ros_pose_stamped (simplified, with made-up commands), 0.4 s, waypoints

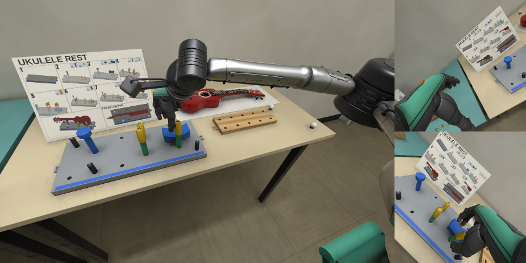R 498 -79 179, 2 2 -100, 98 19 2, 47, tips 15 16 124, 24 78 125, 6 77 125, -10 40 66, -22 39 60. L 448 419 325, 0 -1 -100, -100 0 0, 96, tips 15 12 123, 21 -106 124, 4 -106 125, -13 -107 122, -28 -104 102. Base. Head -20 36. Camera 139 -30 473, 68 -28 -68, -34 -94 4
right_pose: {position: {x: 0.4984, y: -0.0786, z: 0.1786}, orientation: {x: 0.634, y: 0.773, z: 0.014, w: 0.001}}
right_gripper: {position: 0.0467}
right_thumb: {thumb_x: 0.0152, thumb_y: 0.0159, thumb_z: 0.1244}
right_index: {index_x: 0.0237, index_y: 0.0779, index_z: 0.1253}
right_middle: {middle_x: 0.0059, middle_y: 0.0774, middle_z: 0.1252}
right_ring: {ring_x: -0.0103, ring_y: 0.0402, ring_z: 0.0658}
right_little: {little_x: -0.0217, little_y: 0.0389, little_z: 0.0595}
left_pose: {position: {x: 0.4481, y: 0.4188, z: 0.3248}, orientation: {x: 0.707, y: -0.708, z: 0.002, w: 0.003}}
left_gripper: {position: 0.0960}
left_thumb: {thumb_x: 0.0150, thumb_y: 0.0120, thumb_z: 0.1231}
left_index: {index_x: 0.0211, index_y: -0.1057, index_z: 0.1242}
left_middle: {middle_x: 0.0040, middle_y: -0.1062, middle_z: 0.1253}
left_ring: {ring_x: -0.0125, ring_y: -0.1069, ring_z: 0.1215}
left_little: {little_x: -0.0281, little_y: -0.1044, little_z: 0.1022}
base: {forward: 0.0000, left: 0.0000, turn_left: 0.000}
head: {pan: -0.347, tilt: 0.627}

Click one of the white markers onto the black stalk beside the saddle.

right_pose: {position: {x: 0.4936, y: -0.2258, z: 0.1648}, orientation: {x: 0.725, y: 0.688, z: 0.009, w: -0.003}}
right_thumb: {thumb_x: 0.0153, thumb_y: 0.0154, thumb_z: 0.1244}
right_index: {index_x: 0.0237, index_y: 0.0780, index_z: 0.1253}
right_middle: {middle_x: 0.0058, middle_y: 0.0774, middle_z: 0.1251}
right_ring: {ring_x: -0.0103, ring_y: 0.0401, ring_z: 0.0657}
right_little: {little_x: -0.0215, little_y: 0.0388, little_z: 0.0596}
left_pose: {position: {x: 0.4481, y: 0.4189, z: 0.3248}, orientation: {x: 0.707, y: -0.708, z: 0.002, w: 0.003}}
base: {forward: -0.0002, left: -0.0001, turn_left: 0.000}
